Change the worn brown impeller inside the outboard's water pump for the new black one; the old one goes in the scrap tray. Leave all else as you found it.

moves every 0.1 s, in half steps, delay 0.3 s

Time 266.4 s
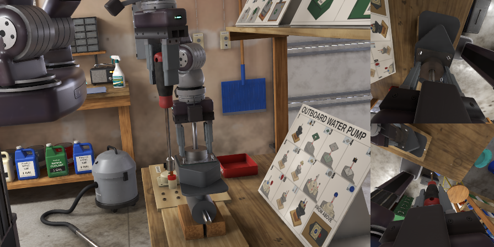C513 R488528453500600500569500427032e437426467 L499580507500600500401500486056e460471531

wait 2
L499474502
L499452502
L499438502
L496434502
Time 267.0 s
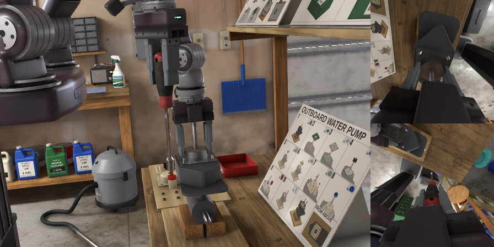C513 R488528453500600500568500427032e437426467 L499580507500600500401500486056e459471531

L496432502
L497430503
L498434506
L499442517
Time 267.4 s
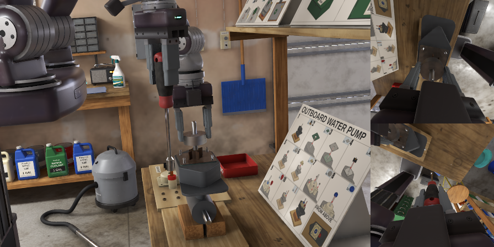C513 R488528453499600500569500427032e437426467 L499569507500600500401500486056e456463533

L502466551
L503492585
L504508609
L505514615
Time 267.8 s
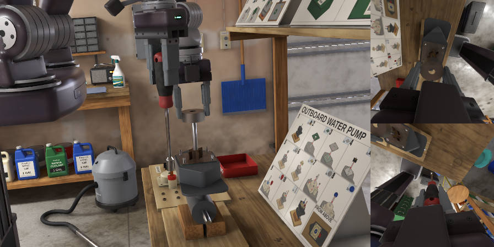C513 R488528453499600500569500427032e437426467 L499556508500600500401500486056e452455536

L505516615
L505518615
L506526610
L504538606
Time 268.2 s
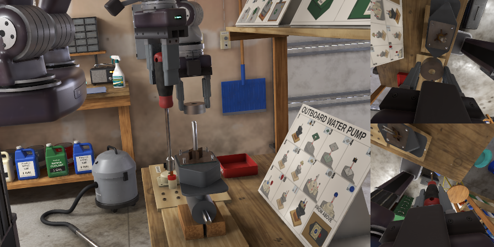C513 R488528453500600500569500427032e437426467 L500557528500600499401500486056e453451547

L503554601
L504566593
L504576583
L502586577
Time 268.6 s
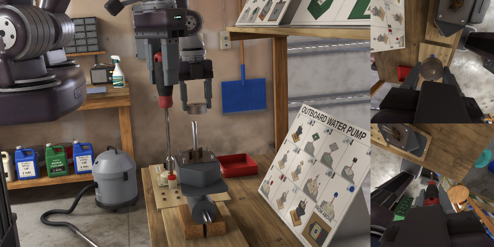C513 R488528453500600500568500427032e437426467 L502562551499600499401499486056e456453558

L501592568
L502594561
L502596558
L502596558
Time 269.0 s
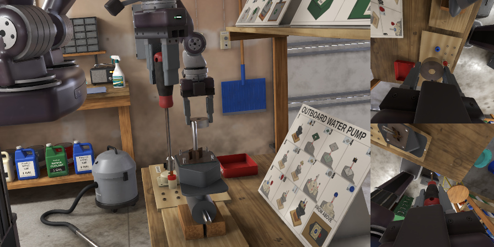C513 R488528453500600500569500427032e437426467 L503578568499600499401499486056e464464568

L503596559
L503594557
L502588545
L500576531
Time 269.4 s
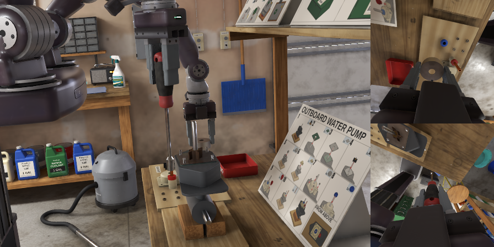C513 R488528453500600500569500427032e437426467 L504598581499600499401499486056e470481576

L499566517
L496558505
L497542500
L498528499501500498500
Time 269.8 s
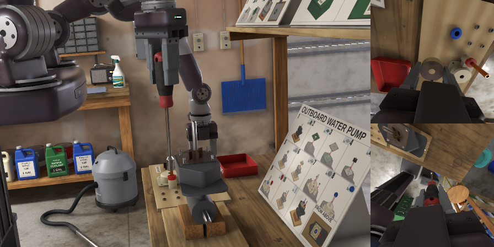C513 R488528454500600500568500427032e437426467 L505617590499600499401499486056e473498583

L500516500
L498512499
L498506499
hold
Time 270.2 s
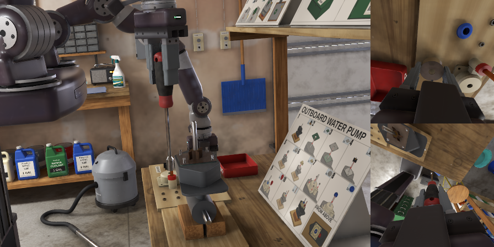C513 R488528454500600500568500427032e437426467 L505627591500600500401500486056e473508584

L497500500
hold
L497500500500500500518
hold
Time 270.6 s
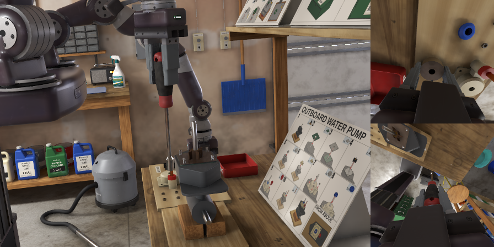C513 R488528454500600500569500427032e437426467 L505628591500600500401500486056e473510584

hold
hold
hold
hold
L498472499
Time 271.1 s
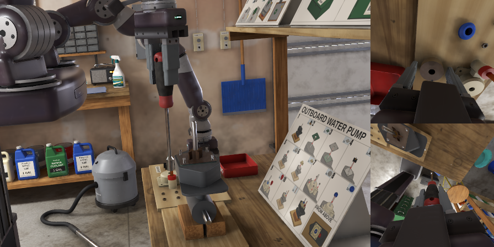C513 R488528454500600500569500427032e437426467 L505629591500600500401500486074e473510584

L498446499500500500484
L498426493
L497420482
L496410461
L494410441
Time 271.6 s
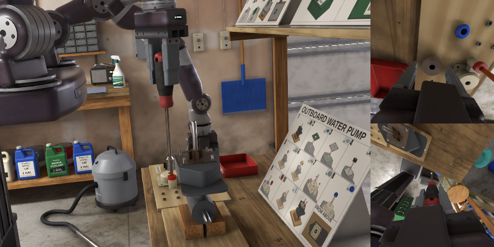C513 R488528454499600500568500427032e437426467 L505622591500600500401500486059e473504583

L493408430
L492410427
L491410428
L491412428
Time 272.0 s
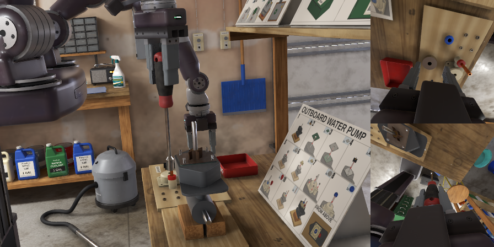C513 R488528454499600500568500427032e437426467 L504603582501600500401501486058e471487578

L490416420
L488424413
L486438403
L484450397
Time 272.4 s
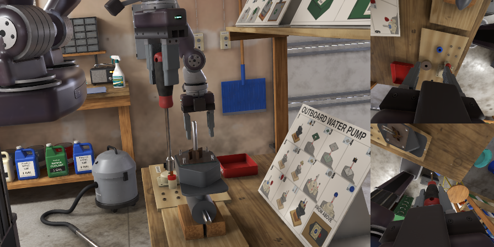C513 R488528453499600500569500427032e437426467 L503585567501600501401501486058e467470568

L481464390
L481476390
L481482390
L484486392
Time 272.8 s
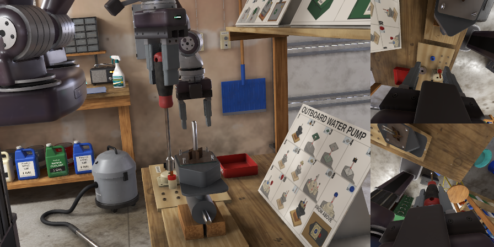C513 R488528453499600500569500427032e437426467 L500573546500600501401501486058e461460556

L490492404
L496498417
L502502427
L506506435
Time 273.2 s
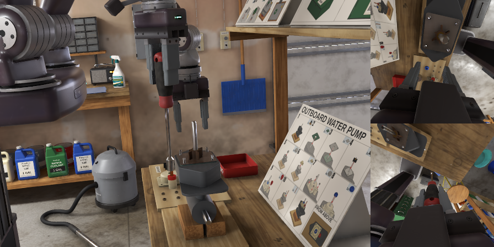C513 R488528453500600500569500427032e437426467 L497570524500600501401500486058e457459543

L504508457
L501510480
L498506493
L497502500
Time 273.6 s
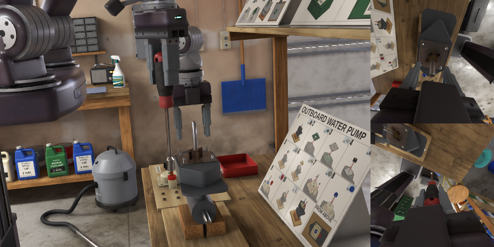C513 R488528453500600500569500427032e437426467 L498571509500600501401500486058e457463534

hold
hold
hold
hold
